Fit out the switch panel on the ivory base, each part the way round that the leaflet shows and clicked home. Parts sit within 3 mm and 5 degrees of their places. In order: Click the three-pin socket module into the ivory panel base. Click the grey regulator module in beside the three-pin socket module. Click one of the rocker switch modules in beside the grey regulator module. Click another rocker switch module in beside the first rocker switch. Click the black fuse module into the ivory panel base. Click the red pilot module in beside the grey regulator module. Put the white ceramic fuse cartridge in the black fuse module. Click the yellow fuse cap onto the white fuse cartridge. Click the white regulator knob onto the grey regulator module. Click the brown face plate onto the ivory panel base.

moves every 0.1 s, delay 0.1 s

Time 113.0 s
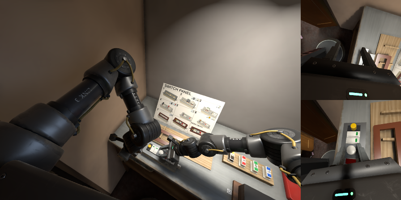C544 R511682324433572519526500596044e603593292 L465655314470594518550500586064e468552343

hold
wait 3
R500489499
R501478501
R504474508501502500500
R509480517503504501500
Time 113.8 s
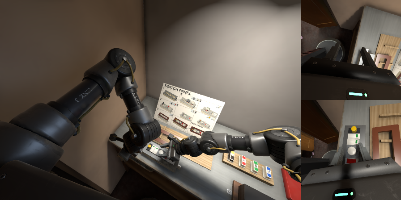C544 R511677324433572519527499596046e604591292 L465655314470594518550500586064e468552343

R517489533506507502500
R524496546509509503540
R528503552511511503540
R527510549511511503540
R520516536509509502540
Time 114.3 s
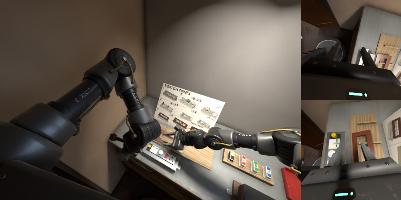C544 R521674343434566537540489591066e609589290 L465655314470594518550500586064e468552343

R513519522506506501500
R505518510
R501514504502502500500
R500509500
hold
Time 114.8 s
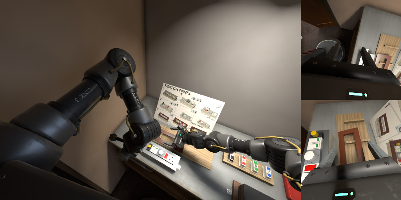C544 R526682351437562546547483587098e606598287 L465655314470594518550500586064e468552343

hold
hold
hold
R499509500499500500500
R499519500
R499523500
